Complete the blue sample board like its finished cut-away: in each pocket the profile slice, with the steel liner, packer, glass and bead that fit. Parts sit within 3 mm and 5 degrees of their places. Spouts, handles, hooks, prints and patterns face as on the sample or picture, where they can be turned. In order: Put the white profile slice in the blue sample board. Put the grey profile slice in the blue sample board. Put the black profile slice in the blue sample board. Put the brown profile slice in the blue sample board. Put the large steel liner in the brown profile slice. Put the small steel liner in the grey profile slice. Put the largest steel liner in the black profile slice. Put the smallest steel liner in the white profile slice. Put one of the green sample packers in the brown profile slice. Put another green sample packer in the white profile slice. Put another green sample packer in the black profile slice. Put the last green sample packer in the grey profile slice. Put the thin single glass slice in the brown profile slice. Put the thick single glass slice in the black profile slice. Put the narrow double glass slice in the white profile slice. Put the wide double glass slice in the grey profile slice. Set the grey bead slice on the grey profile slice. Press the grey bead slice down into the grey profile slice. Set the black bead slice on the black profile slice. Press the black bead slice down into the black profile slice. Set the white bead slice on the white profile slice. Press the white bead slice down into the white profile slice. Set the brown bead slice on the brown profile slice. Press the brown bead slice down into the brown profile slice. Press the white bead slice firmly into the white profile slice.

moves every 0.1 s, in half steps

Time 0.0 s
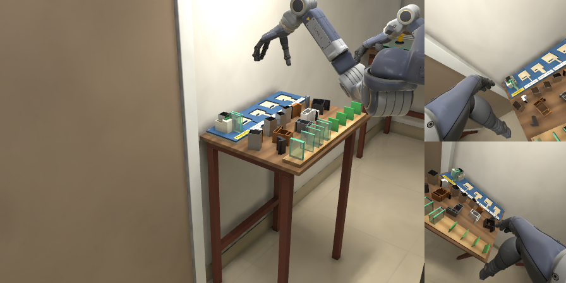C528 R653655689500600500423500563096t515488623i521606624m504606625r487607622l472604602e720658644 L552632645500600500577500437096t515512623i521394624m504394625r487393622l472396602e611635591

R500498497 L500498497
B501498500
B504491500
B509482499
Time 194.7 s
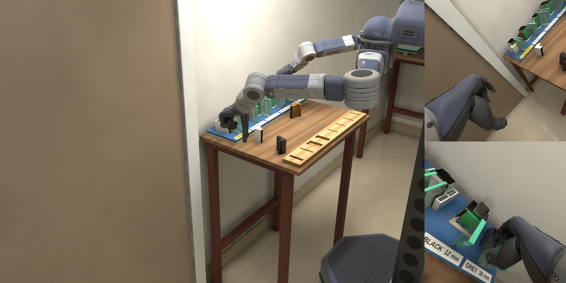C528 R580703755513597518422498563022t515520624i514571624m507543574r490541565l479539559e670647750 L517679592500600500557500418043t515493625i515414625m506457574r490460566l479461559e598619537

Ri502507502
R507520499i502508502
R506498500
R509470498i502508502
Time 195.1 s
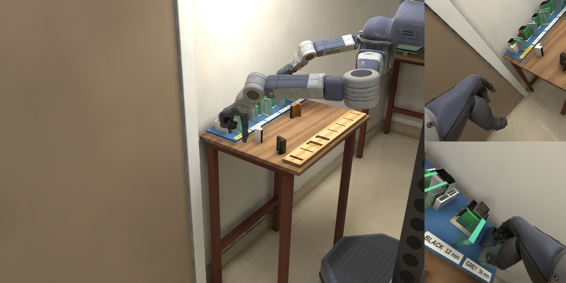C528 R581702755514598517422500563024t515520624i516576626m507543574r490541565l479539559e671646751 L516679593500600500557500418043t515493625i515414625m506457574r490460566l479461559e598619537

R516438485
R530422468i499499500e509466516
R539442457i498495499
R539470457
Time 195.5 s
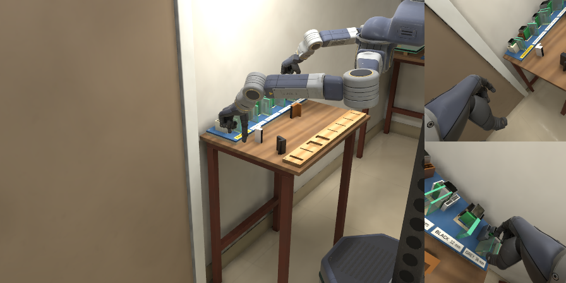C528 R587689748515598516422501563025t515520624i515576626m507543574r490541565l479539559e673641753 L516679592500600500557500418043t515493625i515414625m506457574r490460566l479461559e598619537

R529490469
R517498482
R507500493i500499500
hold
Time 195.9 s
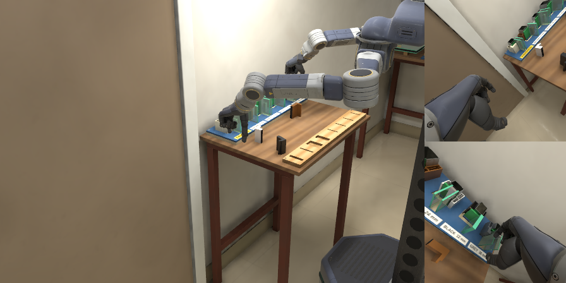C528 R589688744515598516422502563024t515520624i515574626m507543574r490541565l479539559e674642754 L516679593500600500557500418043t515493625i515414625m506457574r490460566l479461559e598619537

hold
hold
B500502502
R503500500 B503511514
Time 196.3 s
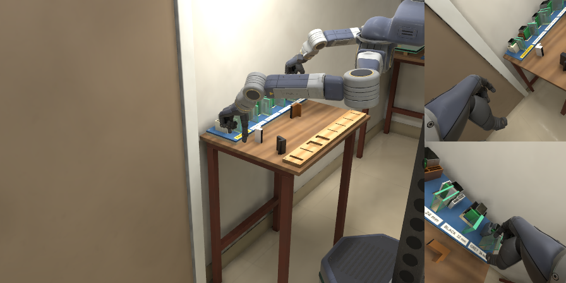C528 R589688744515598516422502563024t515520624i515574626m507543574r490541565l479539559e674642753 L516679592500600500557500418043t515493625i515414625m506457574r490460566l479461559e598619536

B506525532
B508537547
B508543554
B508541552
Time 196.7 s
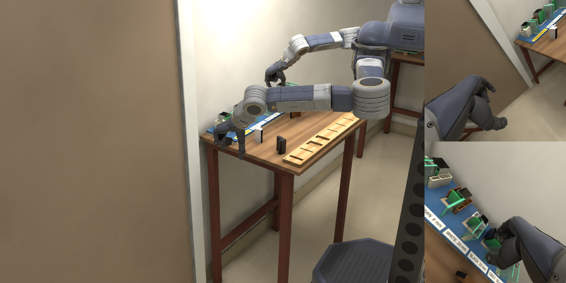C528 R560689719513598518414502551024t515520624i515574626m507543574r490541565l479539559e647642743 L510680558500600500568500427043t515493625i515414625m506457574r490460566l479461559e600619518

B506532541
B503517522
hold
hold
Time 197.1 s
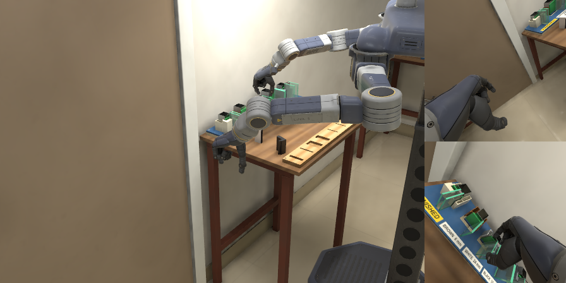C528 R551688708512597519411502546024t515520624i515574626m507543574r490541565l479539559e633642735 L511679545500600500572500431043t515493625i515414625m506457574r490460566l479461559e603619506

hold
hold
hold
hold
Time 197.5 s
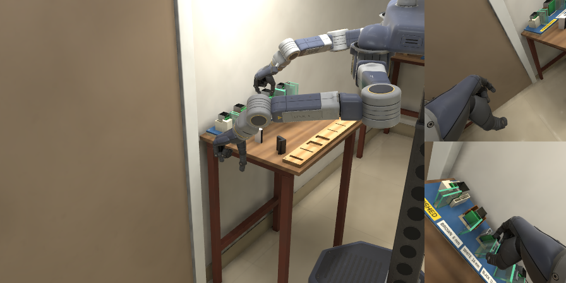C528 R551689708512597519411502546024t515520624i515574626m507543574r490541565l479539559e632642735 L510679545500600500572500431043t515493625i515414625m506457574r490460566l479461559e602619507

hold
hold
hold
R504500499t500499500
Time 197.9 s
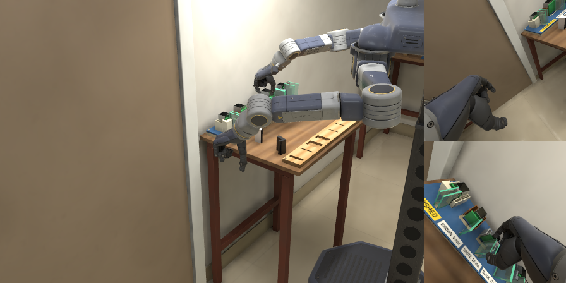C528 R552688709512598519411502546024t515520624i515574626m507543574r490541565l479539559e632642735 L511679545500600500572500431043t515493625i515414625m506457574r490460566l479461559e602619507

R504500480499492501500t500498500i500501500
R506498459497484503500
R512500438496476501500t500499500
R515500424494470503500
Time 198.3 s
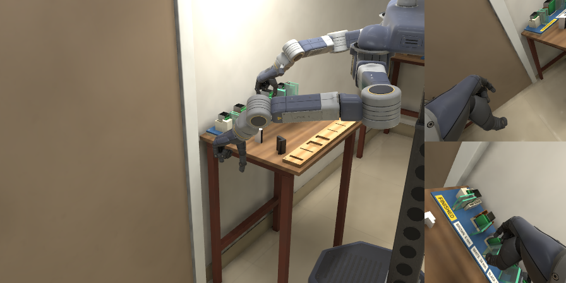C528 R553689698508598518406502533026t515518624i515575626m507543574r490541565l479539559e632643734 L510679545500600500572500431043t515493625i515414625m506457574r490460566l479461559e602619507

R517502420493466504500e496504496
R516502419491466502500
R514504420493466501500
R516506419493468501500
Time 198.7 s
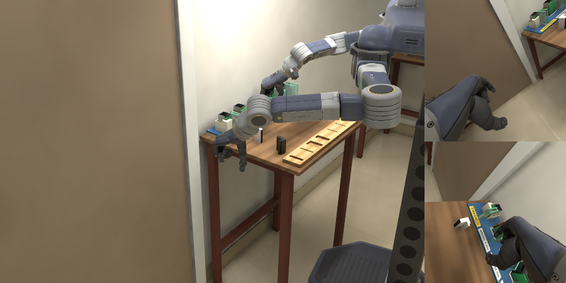C528 R555690680502599514400501508026t515518624i515575626m507543574r490541565l479539559e631645733 L510679545500600500572500431043t515493625i515414625m506457574r490460566l479461559e602619507

R516506419493468501500
R514506420493466501500e482504486
R514508420492466500500e482502486
R514510420492468500500e480504483
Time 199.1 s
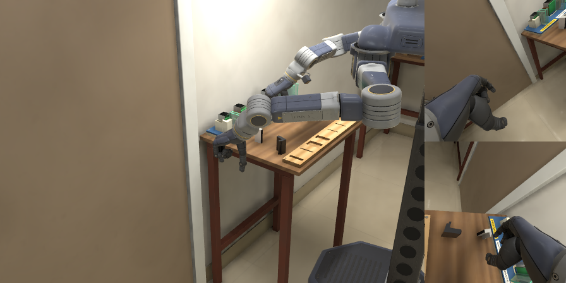C528 R558691662499600509401501483026t515518624i515575626m507543574r490541565l479539559e627646729 L510679545500600500572500431043t515493625i515414625m506457574r490460566l479461559e602619507

R514514420492468500500
R514516423492468500500
R513520424493466498500
R512524427493468498500
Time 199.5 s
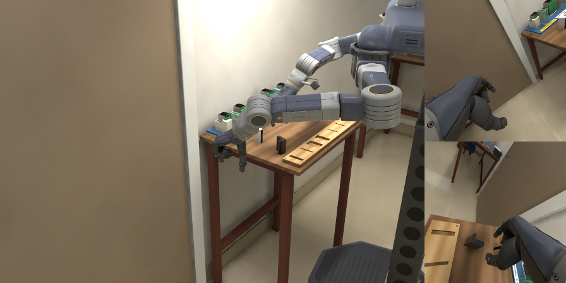C528 R560696645499600504409501459026t515518624i515575626m507543574r490541565l479539559e622649724 L510679545500600500572500431043t515493625i515414625m506457574r490460566l479461559e602619507

R510528442493474498500
R509530462494478500500
R507524481496486498500
R505514493497492500500e499498499
